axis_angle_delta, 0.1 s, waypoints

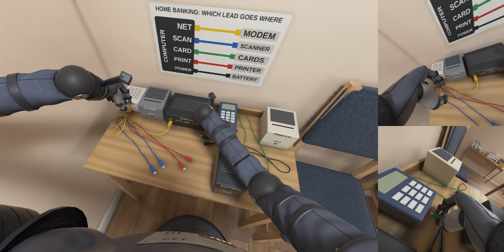R 555 -95 42, 17 -2 -98, -3 -100 1, 8, tips 15 36 124, 24 59 126, 6 59 125, -10 43 56, -22 42 51. L 482 292 257, 4 -13 -99, -96 -27 0, 24, tips 15 -27 124, 24 -66 125, 7 -66 125, -10 -40 66, -21 -39 60. Base. Head 9 54. Camera 122 11 685, 57 9 -81, 15 -99 0

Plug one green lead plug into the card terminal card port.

right position: 0.1 0.0 -0.1; rotation: 0.10 0.15 -0.98 1.4; gripper: 0.0; thumb: 0.2 2.0 -0.8; index: -0.2 -1.2 -0.4; middle: 0.0 -0.9 -0.4; ring: 0.0 0.0 0.0; little: 0.1 -0.1 0.0
left position: 0.0 0.0 -0.1; gripper: 2.3; thumb: 0.0 0.0 0.0; index: -0.1 0.1 0.0; middle: 0.0 0.0 0.0; ring: 0.0 0.0 0.0; little: 0.1 0.0 -0.1
base: 0.0 0.0 0.1
head: -0.1 0.0
